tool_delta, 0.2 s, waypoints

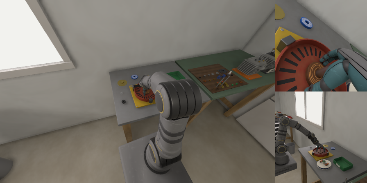R 62 558 503, 0 100 0, 28 0 96, 69, tips 13 -2 105, 18 79 105, 3 80 105. Base. Camera 593, 0 75 66, 100 0 0

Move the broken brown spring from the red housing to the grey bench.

R499500501500500500499t500500500i500498500m500499500 B500500500
